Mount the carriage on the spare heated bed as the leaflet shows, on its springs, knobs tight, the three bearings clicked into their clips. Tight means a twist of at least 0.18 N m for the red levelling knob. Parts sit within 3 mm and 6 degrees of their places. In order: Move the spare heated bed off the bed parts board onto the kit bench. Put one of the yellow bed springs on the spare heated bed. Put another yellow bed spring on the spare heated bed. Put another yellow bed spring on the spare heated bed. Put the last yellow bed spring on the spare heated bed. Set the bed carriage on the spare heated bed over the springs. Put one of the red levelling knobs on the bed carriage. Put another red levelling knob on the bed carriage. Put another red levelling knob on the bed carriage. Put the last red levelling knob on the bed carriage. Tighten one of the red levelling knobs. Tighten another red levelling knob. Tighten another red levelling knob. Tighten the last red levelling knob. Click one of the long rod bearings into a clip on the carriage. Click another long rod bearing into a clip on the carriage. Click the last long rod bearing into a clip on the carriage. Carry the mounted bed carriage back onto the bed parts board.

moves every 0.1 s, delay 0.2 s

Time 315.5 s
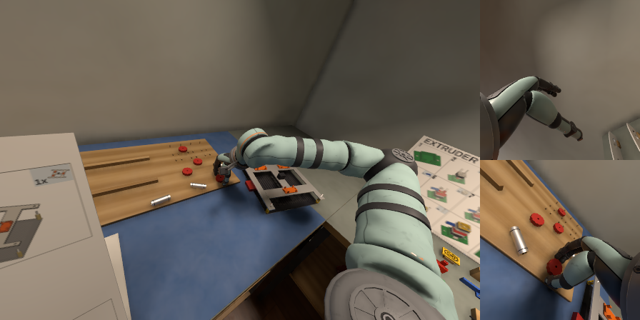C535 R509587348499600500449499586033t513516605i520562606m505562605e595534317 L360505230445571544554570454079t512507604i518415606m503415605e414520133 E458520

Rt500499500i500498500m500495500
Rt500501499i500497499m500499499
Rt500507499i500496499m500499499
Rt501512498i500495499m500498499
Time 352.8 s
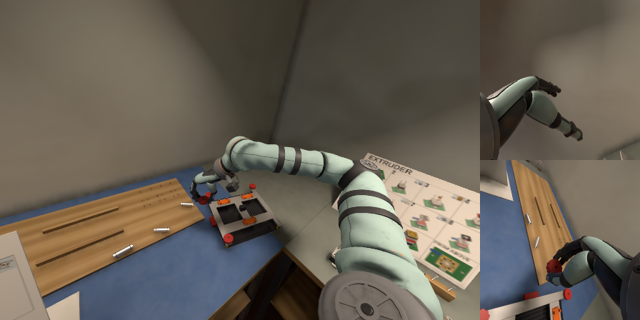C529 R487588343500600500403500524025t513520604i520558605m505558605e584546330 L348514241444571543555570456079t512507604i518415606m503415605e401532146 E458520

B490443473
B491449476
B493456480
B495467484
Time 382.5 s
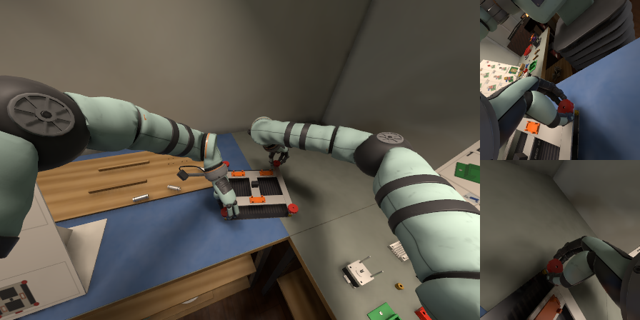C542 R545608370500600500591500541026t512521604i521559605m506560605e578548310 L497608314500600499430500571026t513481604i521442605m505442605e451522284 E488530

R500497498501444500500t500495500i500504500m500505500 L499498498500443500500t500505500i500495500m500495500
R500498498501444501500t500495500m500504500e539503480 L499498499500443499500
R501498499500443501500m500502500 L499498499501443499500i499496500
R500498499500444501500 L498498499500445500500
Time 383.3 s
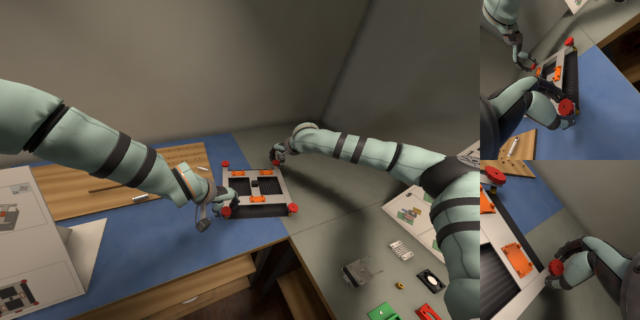C542 R545608370501600499458501591038t513515604i520564605m506565605e606552297 L497608315500600499429500430038t513486604i520435605m505435605e434511278 E488530

R500498499500446502500 L501498498501446501500
R499498499500448502500 L501499498501448501500
R498498499500456501500 L500498498501456501500
R498498498500469500500 L500498498501470501500
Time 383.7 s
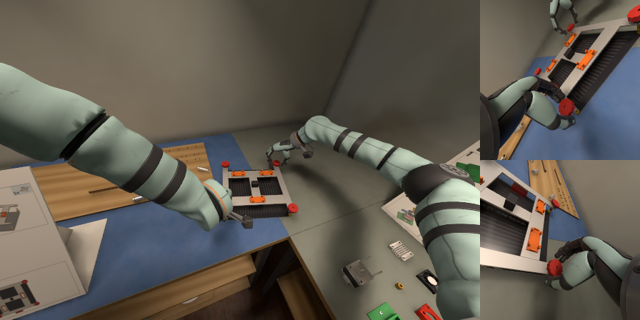C542 R546608371501600500406501534039t513514604i520565605m506565605e601559300 L497608315501600499501499400038t513486604i520435605m505435605e448509279 E488530

R498497497500485499500 L500498498501486500500
hold
R499498498
L500499499
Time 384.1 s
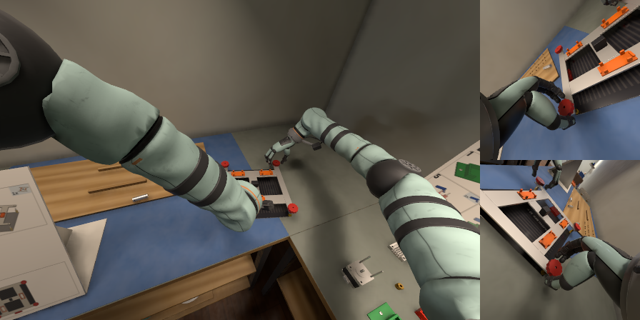C542 R545608370499600501401499487039t513514604i520565605m506565605e589562306 L497608314500600500546500411038t513486604i520435605m505435605e461508276 E488530

hold
hold
R501498498500501500500t500502500i500498500m500498500 L500499499t500497500i500502500m500503500
R502498498t500505500i500495500m500495500 L501499498t500494500i500505500m500505500
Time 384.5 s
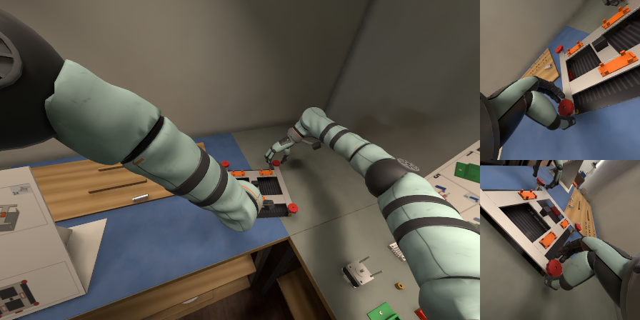C542 R545608371500600500401500487039t513514604i520565605m506565605e588562306 L497608314500600500546500411038t513486604i520435605m505435605e462508276 E488530

R502499498500501500500m500495500 L501499498500501500500m500505500
R500499499500502500500t500505500i500495500m500495500 L500498499500502500500t500495500i500505500m500505500
R499498499500503500500t500504500i500498500m500498500 L499498499500503500500t500499500i500502500m500502500
R499498498500505500500t500501500i499500500m500499500 L499499499500505500500t500496499m500502499
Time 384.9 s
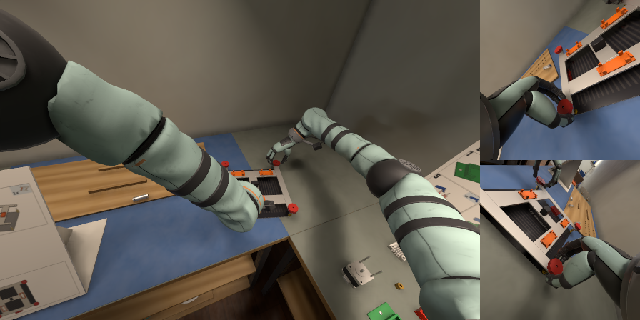C542 R546609371500600500401500489031t513518604i520561605m506561605e589562306 L498608314500600500545500411029t513481604i520439605m505440605e462509276 E488530

R500498498500512500500t500503499i499498499m500498499 L500499499500512500500t500492498i500503499m500504498
R500498498500521500500t501509498i499495499m500495498 L500498499500521500500t501489497i500504499m500505498e481501504
R500498498500535500500t501513497i499493499m499493498 L499498498500535500500i500504499
R499498498500547500500t502514497i499493499m499492498e533485483 L498498498500547500500t500489497i499505499m500506498
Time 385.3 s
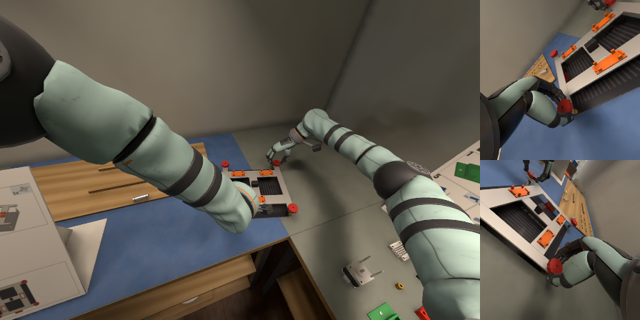C542 R546609371500600500400500503027t512520604i520560605m506560605e592562305 L498609314500600500531500405026t513479604i520441605m505441605e459509277 E488530

R499498498500552500500 L498498499500551499500t500488497i499506499m500507498
R499498498501552500500t502515496i499492498m500491497 L498499499500552499500t499487497i499507499m500508498e454511502
R498498498501551500500 L498499499500552499500t499486497
R499498498501551501500 L499498499500551499500i499507498
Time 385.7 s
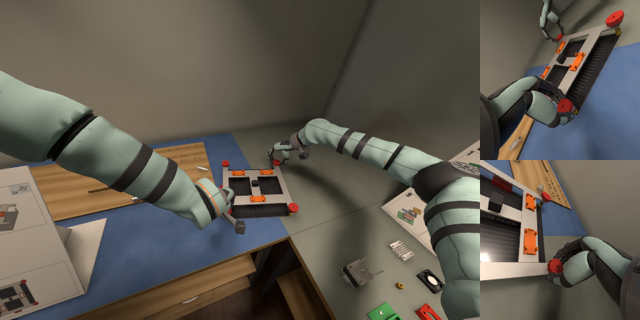C542 R546608370501600499426501567025t512521604i520558605m505559605e605555298 L498608314500600500464500407024t514478604i520441605m505441605e441511279 E488530

R499498499501551501500 L499498499500551499500t499486496
R499498499501552500500 L500498500500552500500
R499498500500553499500 L499498500500552500500t500487497i499506499
R498498500500553499500 L499498499499552500500e517516510
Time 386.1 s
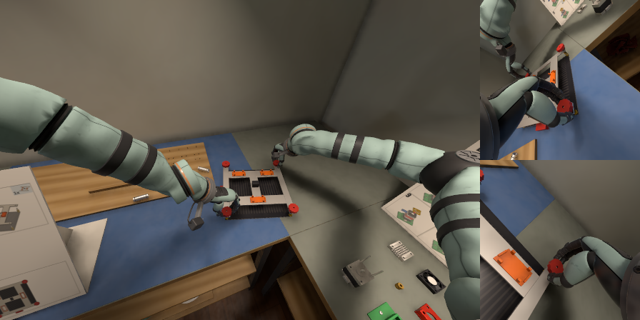C542 R546609370499600499493500600024t512521604i520558605m505559605e605549298 L498609314500600501408500460024t513479604i520442605m505442605e436510278 E488530

R498497499500553499500 L499498499499553500500e505529515
R498497499500552498500 L498498500500552500500
R498497499500545498500 L498499500500544500500t500489497i500504499m500506498e511531513
R498497498500535499500 L500498499500534500500t499490497m500505498
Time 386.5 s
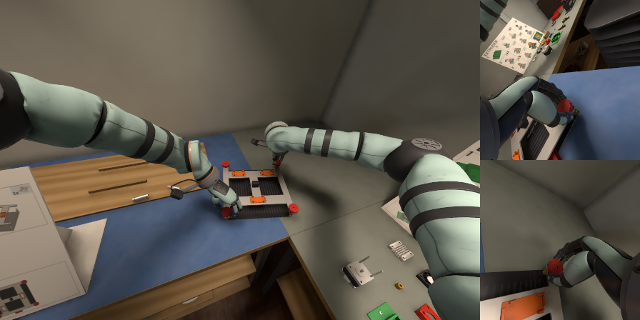C542 R546609371498600500567501574024t512521604i520557605m505558605e591549306 L498609314500600500408500538024t513479604i520442605m505442605e443515281 E488530

R499497498500520499500 L500498498500519500500t499491497i500503499
R499497498500507499500 L501498498500507500500t499491498
R499497498t504513497i500495499m500493498 L500498498t500489497i499505499m500506498
Rt503510498i500496500m500494499 Lt500486496i499506499m500507498
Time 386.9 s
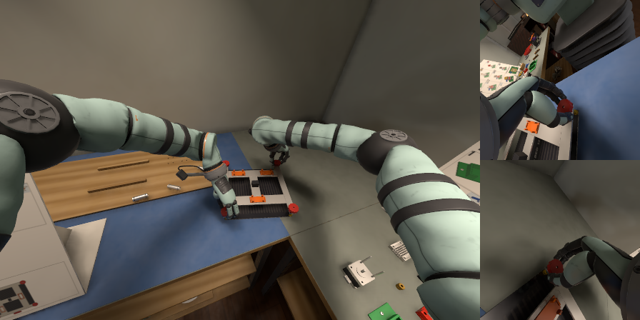C542 R546608370499600500592501540024t511521604i520557605m505558605e578547310 L497608314500600500431500573025t513479604i520442605m505442605e447523284 E488530

Lt500485496
Lt500484496i499507499m500508498
Ri499496499m499494498 Li499507498
R498497499t502508498m499495498 Lt500485496
Ri499497499 Lt500487496i499506498
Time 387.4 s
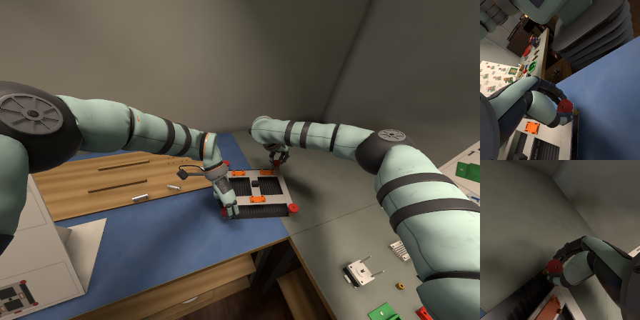C542 R546608370500600500592500539025t512521604i520558606m506559606e577547310 L497608314500600500432500573024t513479604i520442605m505442605e448523285 E488530

Rt502507499 Lt499488497i499505499m500507498
Lt499489497m500506498
Rt502509498i499495499
hold
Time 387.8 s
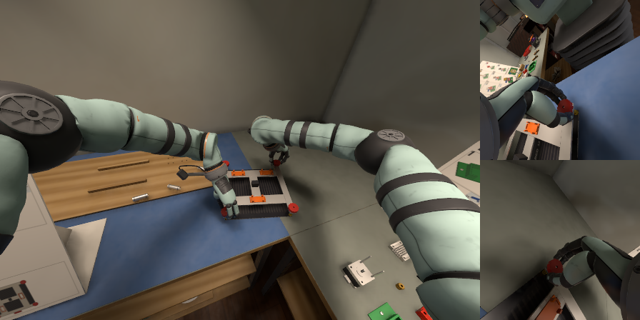C542 R545608370500600500592500539025t512521604i520558605m505559605e577547310 L497608314500600500432500573024t513479604i520442605m505442605e448523285 E488530

Le505501500
Rt502508498i500496499 Lt499490498i499505499e511498499
R500497498500499500500t501503499i500498499m500498499 L500498498500499500500t500495499i500502499m500503499
R500497498500497500500t499500500i500501500m500501500 L500498498500497500500t500501500i500499500m500499500
R499498498500481500500t499499500 L499498499501481501500e483498500
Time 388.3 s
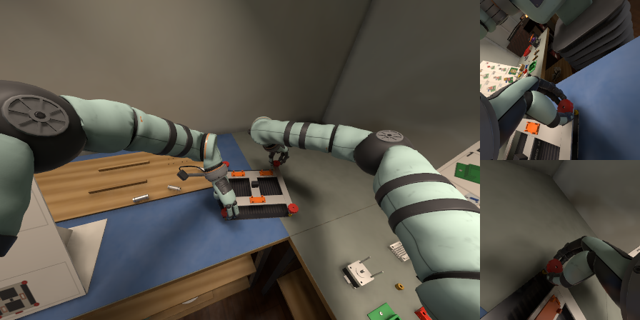C542 R545609371499600500592500539025t513521604i520558605m505559605e577547311 L497609314500600500432500573024t513479604i520442605m505442605e450523284 E488530

R499498498500460500500t500499500i500502500m500502500 L499498499500459501500t500501500i500498500m500498500
R500498498501448500500t500498500i500502500m500502500 L499498498500447499500t500502500i500498500m500498500
R500497498501444500500t500496500i500503500m500504500e544505481 L500498498500444499500t500504500i500496500m500496500
R500498498500443500500t500495500i500504500m500504500 L500498498500443500500t500505500i500495500m500495500
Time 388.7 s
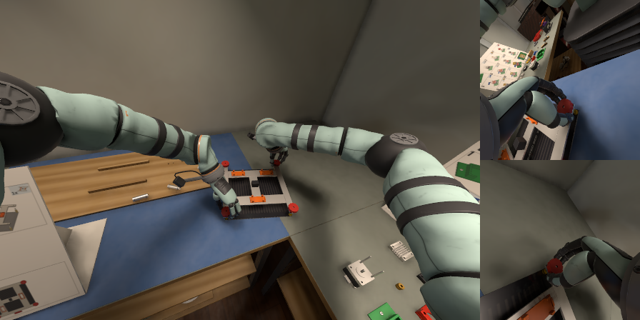C542 R545608370500600499575501566029t513520604i520561605m505560606e585548308 L498608314499600500412499548028t513481604i520440605m505440606e444519283 E488530

R500499499500443501500 L499498498500443500500
R501499499500445501500t500497500 L498498499501445500500
R501498499500447501500 L498499499501447500500
R500498500500448501500 L498499498500448500500t500501500
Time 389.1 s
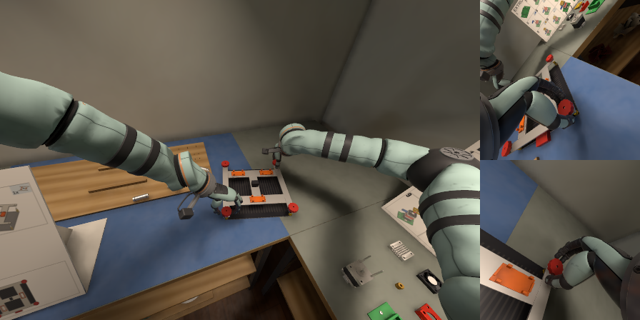C542 R545608370501600499500501600037t513515604i520564605m505565606e602550300 L498608314500600499406500465037t513485604i520436605m505435606e437509278 E488530

R500498501500449502500 L499499498500449500500
R500498500500449502500 L500499498501448501500
R500498499500446501500 L500499498501446501500
R499498499500447501500 L500499498501448501500
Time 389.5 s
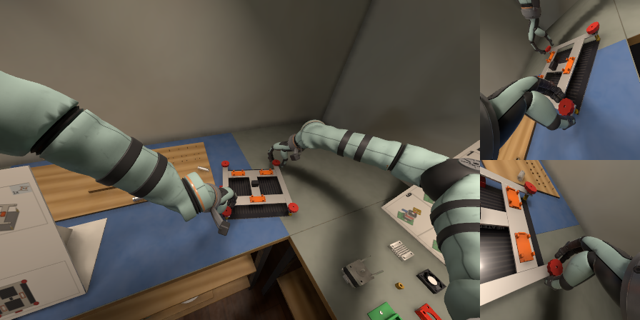C542 R546608371501600500428501570039t513514604i520565605m505565606e606553297 L497608315501600499459499409039t513486604i520435605m505434606e442508278 E488530

R498498498499455501500 L500499498501456501500e539503496
R497498498499469500500 L499498498500468500500e518509502
R497498498500485500500 L499499498500484500500
hold
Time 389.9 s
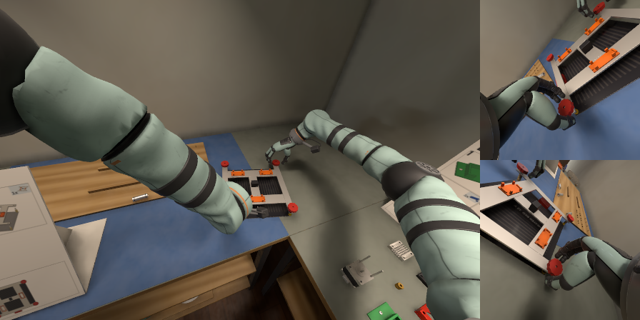C542 R545608371499600501400499501039t513514604i520565605m505565606e593561304 L497608314500600500532500405039t513486604i520435605m505434606e460506275 E488530

hold
hold
hold
hold
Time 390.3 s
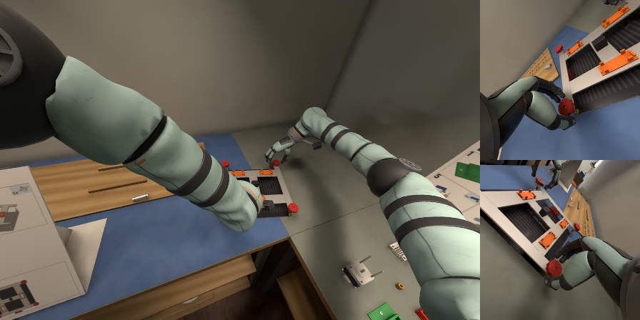C542 R545608371499600501401499488039t513514604i520565605m505565606e589561306 L497608314500600500545500411039t513486604i520435605m505434606e463507275 E488530

hold
L498499499
L499498499
hold
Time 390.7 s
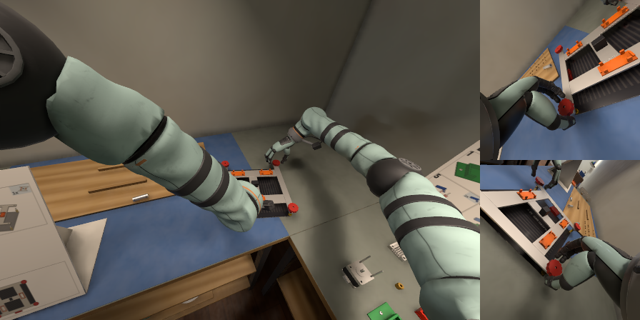C542 R545608371499600500401499488039t513514604i520565605m505565606e589561306 L497608314500600500545500411039t513486604i520435605m505434606e463507275 E488530

hold
R500499498t500502500i500498500m501498500 L500499499t500498500i500502500m500502499
R501500499t500506500i500495500m501494500 L501499499t500495500i500505500m500506499
R501499499500501499500 L501499499500501500500m500505500
R500498498500502499500i500495500m500494500 L500499499500502500500t500495500i500505500m500505500
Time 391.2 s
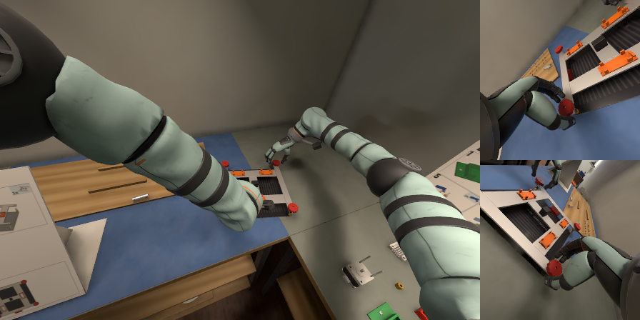C542 R545608371499600500401499488038t513514604i520565605m505565606e589561306 L497608314500600500545500411039t513486604i520435605m505435605e463508275 E488530

R499498498500503500500t500504500i500495500 L499499499500503500500t500496500i500505500m500504500
R499498498500505500500i500498500m499498499 L499498498500505500500t500496500m500504500
R500498498500512500500t501508498i499497499m499496498 L499498498500512500500t500496499i499501499m500501499
R500498498500521500500t502514496i499494498m499493497 L499499499500522500500t500491498i499504499m500504499
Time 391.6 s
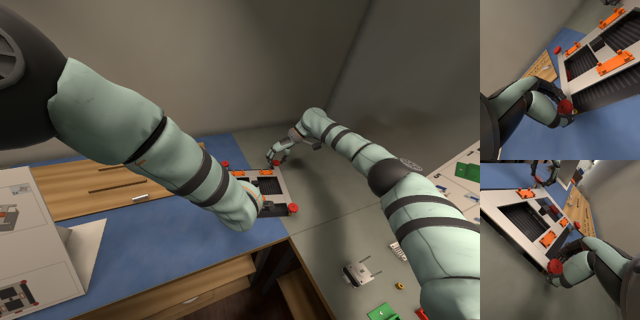C542 R546609371500600500400500491028t513519604i520559606m506559606e589561306 L498609314500600500543500410028t513481605i520441605m505441605e463508276 E488530

R500498498500535500500t502514496i499493498m500492497e530492486 L499499499500535500500t500485495i499507498m500506497
R499498498500547500500t502514496i499491498m500491497 L499498499500546499500t500486496m500506498
R499498498501552500500 L498498498500551499500t500485496i499508498m500508498
R498497498501552500500 L498498499500552499500
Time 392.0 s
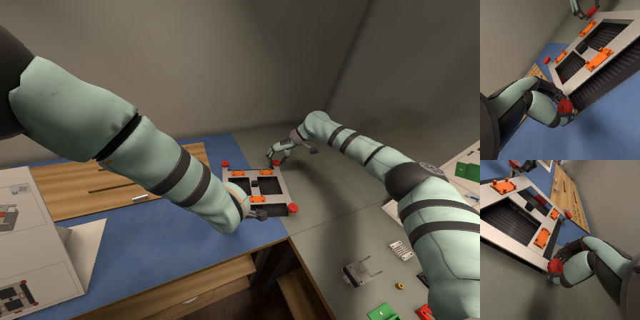C542 R546609371501600500403501524025t512522604i520559605m505558605e599559301 L498608314499600500511500401025t514479604i520442605m505442605e453508278 E488530

R498498497501551501500t502515496m500492498 L498499499500551500500e471503498
R499498498501550501500 L498498499500551499500
R499498498501551501500 L499498499500551499500
R498498499501552500500 L499498499500552499500
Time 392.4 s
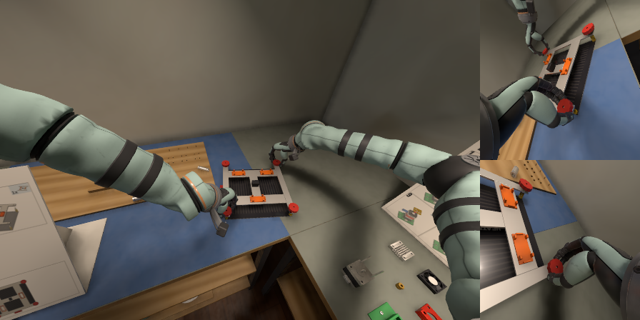C542 R546609370501600500448501586024t512521604i520558605m505558605e607550297 L498608314499600500438499422024t514479604i520442605m505442605e435511279 E488530

R498498499500552499500 L499498500500552500500
R498497499500553499500 L499498500500552500500e519514509
R498497499500553499500 L499498499499552500500e507527514
R498497499500551499500 L499498499499551500500e505534516
